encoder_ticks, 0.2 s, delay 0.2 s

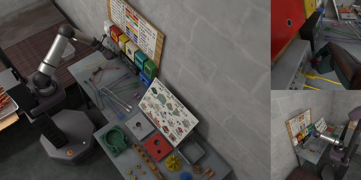R joints -24 66 -3 79 109 -50 6, 677 73 52, 61 -4 -79, -7 -100 0, 3, tips 14 35 124, 15 61 126, 7 45 62, -10 43 56, -22 42 50. Torso joints 753. Base. Camera 26 -1000 1634, 32 39 -87, 79 -61 1
1778,2794,2016,2946,3286,1477,2112,3,14,35,124,15,61,126,7,45,62,-10,43,56,-22,42,50,753,0,0,2048

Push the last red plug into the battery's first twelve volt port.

1746,2700,1997,3080,3295,1474,2168,10,15,29,124,15,64,125,7,44,71,-10,41,63,-22,39,57,752,0,0,2048
